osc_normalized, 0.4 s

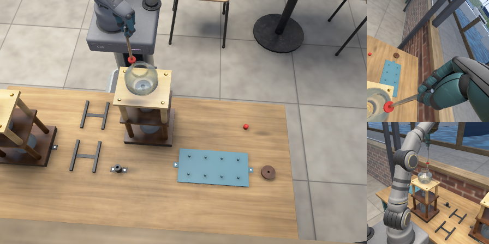R 466 175 624, 0 0 -100, 51 86 0, 0, tips 11 33 104, 17 43 104, 3 48 106. Base. Camera 1016 344 1206, -45 0 -90, -6 100 3

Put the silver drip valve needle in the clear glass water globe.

[-0.027, 0.027, -0.014, 0.002, -0.002, 0.014, 1.00, 0.000, 0.000, 0.000, 0.000, 0.000, 0.000, 0.000, 0.000, 0.000, 0.000, 0.000, 0.000]
